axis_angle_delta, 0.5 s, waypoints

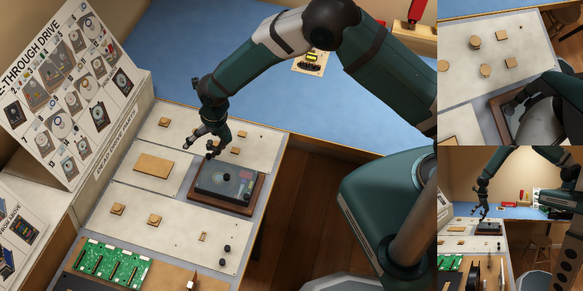R 453 397 87, 9 59 -80, -12 -79 -60, 49, tips 15 3 124, 15 91 125, 6 44 74. Base. Camera -340 606 1145, 59 -19 -79, -31 -95 0

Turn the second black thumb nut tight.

position: 0.0 -0.6 0.0; rotation: 0.04 -0.02 -1.00 7.5; gripper: 4.4; thumb: 0.0 0.0 0.0; index: -0.1 -1.1 0.0; middle: 0.0 0.0 -0.1
base: 0.0 0.0 0.1
